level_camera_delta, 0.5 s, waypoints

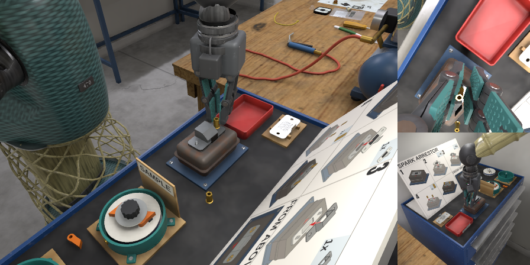R 22 347 452, 1 100 0, 93 -1 -37, 13. Camera 438, -4 67 74, 100 5 0

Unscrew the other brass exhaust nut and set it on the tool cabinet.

R514499484501617500502
